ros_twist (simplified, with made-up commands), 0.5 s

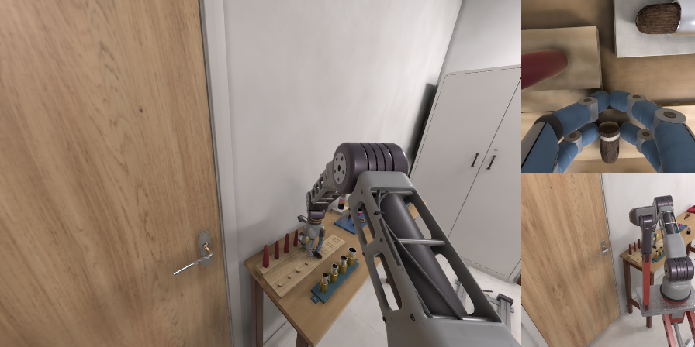R 913 -31 16, -1 0 -100, 60 -80 0, 0, tips 18 -5 147, 18 8 147, -18 19 147, -18 -17 147. Base. Camera 279 191 617, 94 1 -34, 1 -100 0

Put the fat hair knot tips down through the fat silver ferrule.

twist: {linear: {x: -0.005, y: -0.012, z: 0.115}, angular: {x: 0.09, y: -0.07, z: 0.02}}
gripper: {position: 0.000}
thumb: {thumb_x: 0.000, thumb_y: 0.005, thumb_z: -0.003}
index: {index_x: 0.000, index_y: -0.004, index_z: -0.004}
middle: {middle_x: 0.000, middle_y: -0.011, middle_z: -0.004}
ring: {ring_x: 0.000, ring_y: 0.012, ring_z: -0.003}
cmd_vel: {linear: {x: 0.000, y: 0.000}, angular: {z: 0.000}}
